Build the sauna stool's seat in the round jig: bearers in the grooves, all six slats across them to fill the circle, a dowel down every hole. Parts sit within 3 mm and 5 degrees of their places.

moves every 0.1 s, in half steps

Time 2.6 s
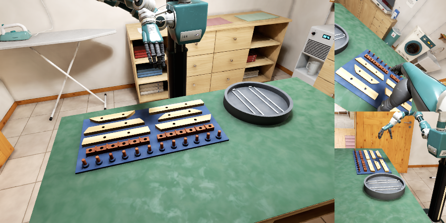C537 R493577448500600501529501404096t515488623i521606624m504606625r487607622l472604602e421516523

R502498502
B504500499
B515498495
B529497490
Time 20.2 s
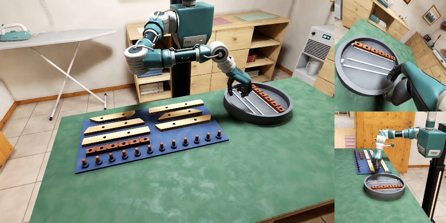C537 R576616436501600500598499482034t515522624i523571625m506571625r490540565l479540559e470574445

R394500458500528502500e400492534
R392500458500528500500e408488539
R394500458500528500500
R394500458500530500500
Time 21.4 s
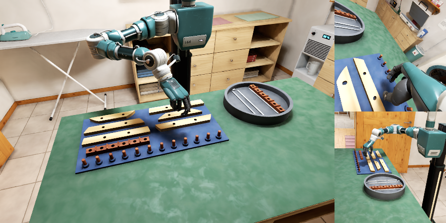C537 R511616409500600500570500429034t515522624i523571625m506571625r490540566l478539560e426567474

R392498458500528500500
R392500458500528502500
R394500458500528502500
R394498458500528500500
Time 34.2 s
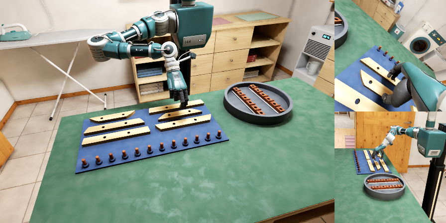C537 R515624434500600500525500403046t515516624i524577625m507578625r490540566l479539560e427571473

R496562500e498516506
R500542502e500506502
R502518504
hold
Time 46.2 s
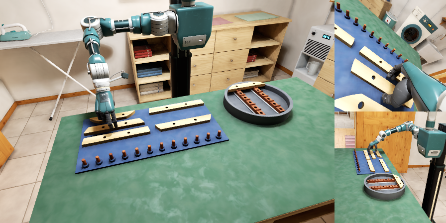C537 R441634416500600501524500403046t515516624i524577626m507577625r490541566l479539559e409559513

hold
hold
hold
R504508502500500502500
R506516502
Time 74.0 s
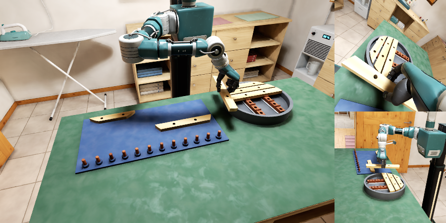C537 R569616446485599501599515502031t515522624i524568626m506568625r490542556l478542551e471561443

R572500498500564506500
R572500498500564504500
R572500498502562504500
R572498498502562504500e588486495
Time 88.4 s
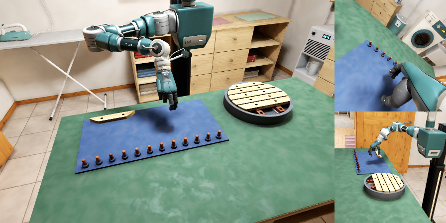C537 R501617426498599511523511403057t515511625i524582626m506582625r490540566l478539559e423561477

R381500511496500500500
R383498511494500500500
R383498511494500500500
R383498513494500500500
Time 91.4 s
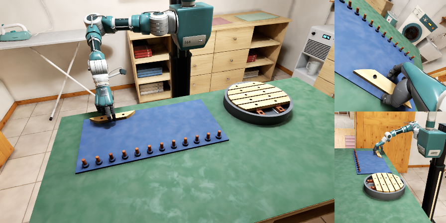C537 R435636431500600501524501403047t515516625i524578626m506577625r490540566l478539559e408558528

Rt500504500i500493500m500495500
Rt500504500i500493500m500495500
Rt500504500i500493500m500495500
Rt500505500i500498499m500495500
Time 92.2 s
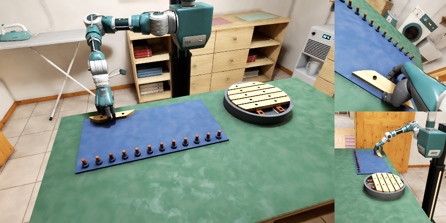C537 R435636431500600501524501403032t515520624i524567626m506568625r490540565l478539558e408558528

R508432500t502520496m500493498l501501497
R518414501502500500500i499490497r500500497l501501497e501502516
R540414498m499493498r500500497e500506504
R568430494502500500500m499492497l500500498e499506482
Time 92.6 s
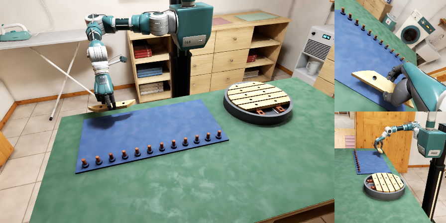C537 R440620431500600502524501403031t515521624i524567626m506568625r490540561l479540555e408558531

R597456492504500502500r500500497l500500498e499502456
R613480490e500502436
R621496489504500500500r500501497l500501498e502504422
R623500489504500500500
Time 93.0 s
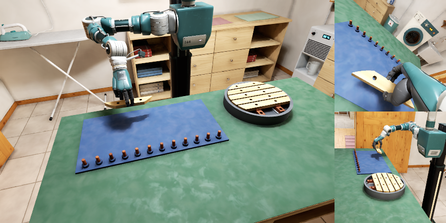C537 R462616429499600504524504403031t515521624i524567626m506568625r490541558l479541553e408559519

R623500489504500500500
R623498491504500500500r500501498l500501499
R621498491504500500500
R621498491
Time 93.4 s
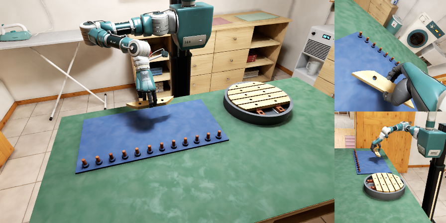C537 R484616426499600507524507403031t515521624i524567626m506568625r490542556l478542551e412560498

R621500493504498500500m500493498r499501499
R623500493e561502387
R621498493504500502500
R620496495
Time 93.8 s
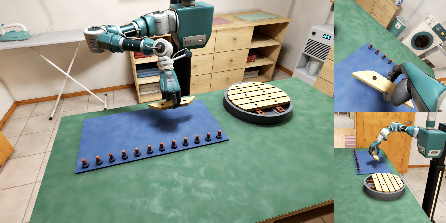C537 R511616424498600509524510403031t515521624i524567626m507568625r490543556l478542551e425561474

R620498497504500500500
R620500497504500500500e595500411
R620498497
R620498497502500502500
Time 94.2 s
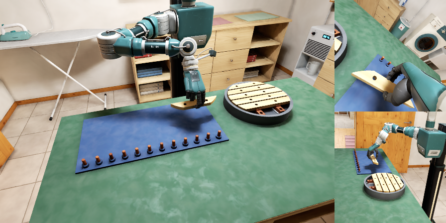C537 R532616423497599512524512404031t515521624i524567626m507568625r490543556l478542551e445561455

R620498499502500500500
R620500501504500500500
R620498501t504519495i498489497e619496457
R622498501504500500500
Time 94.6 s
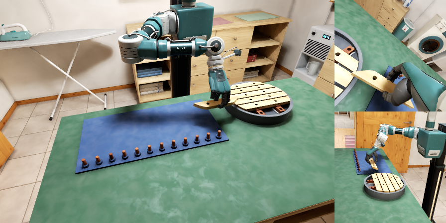C537 R556616423496599514524515404031t515521624i524567626m507568625r490543556l478542551e468562444

R622498501
R620498503502500500500
R618500505502500500500t502518496
R620498505504500500500e620498503
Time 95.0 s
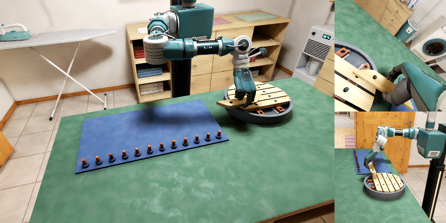C537 R583616423496598517524518404031t516521624i524567626m507567625r490543556l478542551e493563440

R620498503e622496509
R622498503502500500500e623498521
R618506503502500500500e619510529
R614506503502500500500e618504537
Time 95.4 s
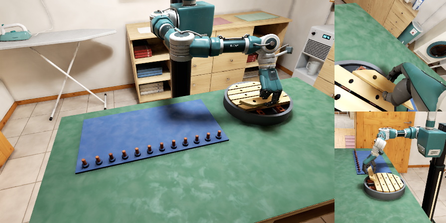C537 R605616423495598519523520405031t516521624i524567626m507567625r490543556l478542551e517562444

R588526503502500500500e596512536
R552536501t501518496e557522525
R518536501e523520511
R500524500
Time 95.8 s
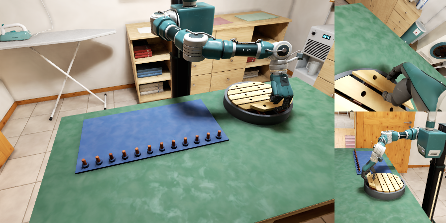C537 R618623423495598521523521405031t516521624i524567626m507567625r490543556l478542551e531565449

hold
hold
R500498502
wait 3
R498500504
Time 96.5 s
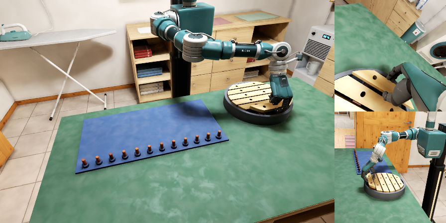C537 R617623423495598520523521405031t516521624i524567626m507567625r490543556l478542551e530566449

hold
hold
R498498502
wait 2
R500502502502502498500
R500508504502504494500t500518496
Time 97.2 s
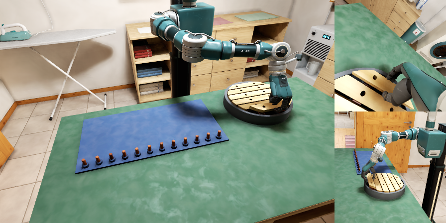C537 R617624423495598521523521405031t516521624i524567626m507567625r490543556l478542551e530566449

R498514504
R498514502
R500512502
R500508502
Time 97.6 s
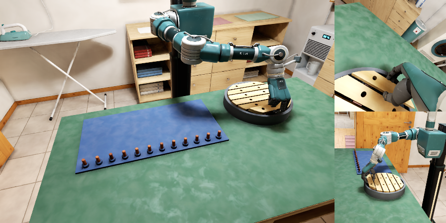C537 R617626423498598521522521405031t514521624i524567626m507568625r490543556l478542551e529568449

R500504502
hold
hold
R500490502502502494500
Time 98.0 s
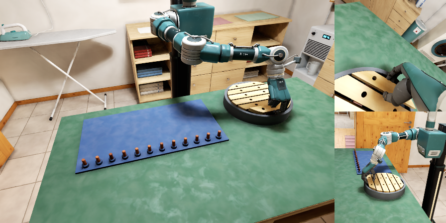C537 R617627423498598521522521405031t514521624i524567626m507567625r490543556l478542551e529568449

R498480500505506490500
R498480500
Rt503518496
hold
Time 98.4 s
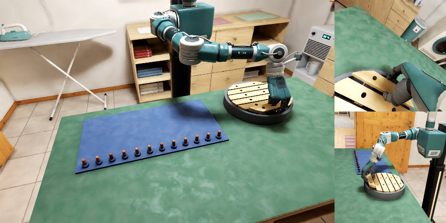C537 R617624423503597523521522405031t515521624i524567626m507568625r490543556l478542551e527568448

hold
hold
R502502504500498504500
R502504504497498510500
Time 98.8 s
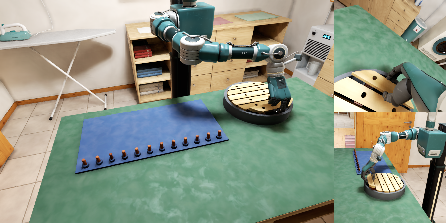C537 R617624423501597523521523405031t515521624i524567626m507567625r490543556l478542551e528568448

R502510504
R502514504
R500514502
R500508502
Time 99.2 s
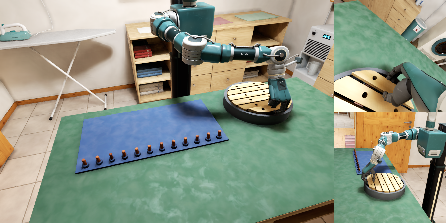C537 R617627424498597522520522405031t515521624i524567626m507567625r490543556l478542551e530569449

hold
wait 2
R498500500t501509499i500494499m500497499
R498502500t500501500i500499500m500499500
Rt500499500i500501500m500501500
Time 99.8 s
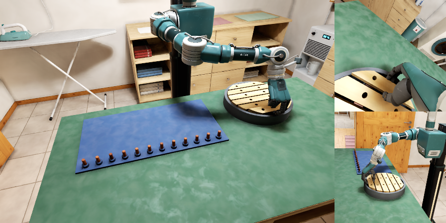C537 R617627423498597522521522405032t515520625i524567626m507568625r490543556l478542551e530569449

R498498502t500499500i499502500m500502500
R498496502t500498500i500502500m500503500
R500488502t500498500i500503500m500503500
R500470502t500495500i500508500m500507500r500500503l501498502
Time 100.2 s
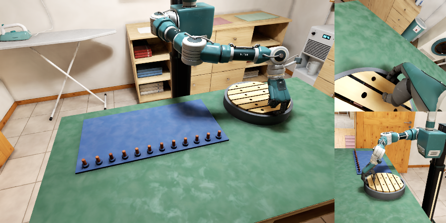C537 R617627423498597522520522405036t515518625i524569626m507570626r490543556l478542551e530569449

R494452502498498500500t500498500r500499504l500499503
R467448490496498500500r500498507l501498506
R437458476494496500500t500501500e437472472
R412476463492496500500r500500504l500500503
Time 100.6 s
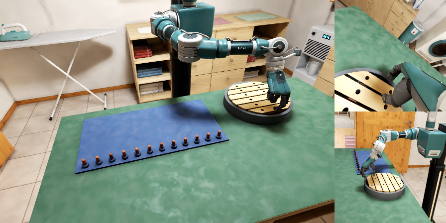C537 R611618421498598520522520404046t515516625i524577626m507577626r490541562l479539557e523564446

R400490460490494499500r500500502l500500502
R396498460490494499500r500500502l500500502
R396498458490494499500
R398498458490494499500r500500502e398496490
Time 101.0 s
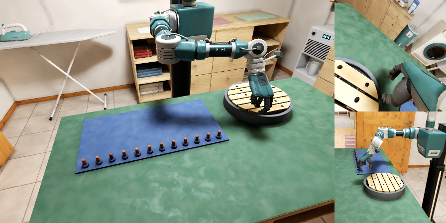C537 R591617412498599513526513404045t515516625i524577626m507577626r490541565l478539559e502563441

R400500458490494499500e400492496
R398498460490494499500
R398500460490494499500
R400498458490494497500
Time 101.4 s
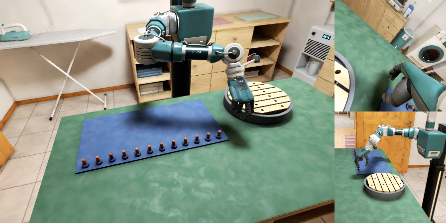C537 R570616403499600506530506405045t515516625i524577626m507577626r490541566l478539559e481562441

R406508461492494498500
R424528468492496500500e433510518
R447548479494498500500
R475554491
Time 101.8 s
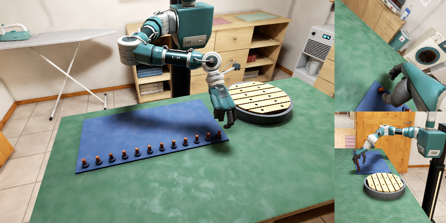C537 R554621396500600500533500406045t515516625i524577626m507577626r490541566l478539559e466565445

R490550497
R500528502
hold
hold
